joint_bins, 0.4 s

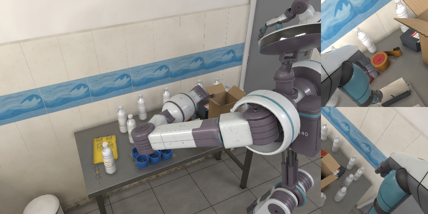R joints 3 75 61 120 87 -106 17, 400 -567 1389, 0 -1 -100, 100 0 0, 119, tips 21 -14 152, 30 130 154, 6 130 155. L joints 81 34 -85 120 36 -78 69, 588 -46 994, 1 0 -100, -95 32 -1, 36, tips 22 -30 153, 30 -85 154, 6 -87 154. Torso joints 544. Base. Camera -295 951 1942, 64 -54 -55, -67 -74 -5

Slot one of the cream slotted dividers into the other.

128 128 129 128 128 128 128 255 128 128 128 128 128 128 128 128 128 123 126 121 124 118 134 131 55 128 130 129 128 130 129 128 131 128 128 128 128 128
